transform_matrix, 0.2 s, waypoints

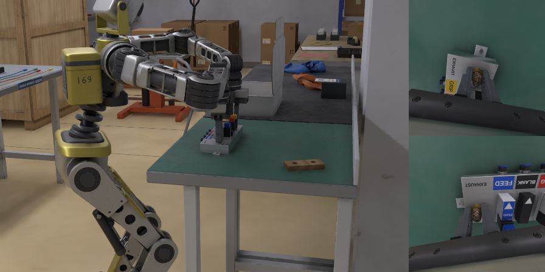R 328 -227 847, 0 0 -100, 37 93 0, 18. L 439 -50 846, 0 0 -100, 85 -53 0, 18. Base. Camera -251 -1860 1340, 30 92 -27, 95 -31 -1
right matrix: -0.929 0.370 0.001 0.328 0.370 0.929 -0.004 -0.227 -0.002 -0.004 -1.000 0.847; gripper: 0.018
left matrix: 0.529 0.849 -0.004 0.439 0.849 -0.529 -0.002 -0.050 -0.004 -0.002 -1.000 0.846; gripper: 0.018
base: 0.000 0.000 0.000

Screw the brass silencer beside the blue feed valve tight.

right matrix: -0.923 0.386 0.001 0.328 0.386 0.923 -0.004 -0.227 -0.002 -0.004 -1.000 0.847; gripper: 0.000
left matrix: 0.543 0.839 -0.004 0.439 0.839 -0.543 -0.002 -0.050 -0.004 -0.002 -1.000 0.846; gripper: 0.000
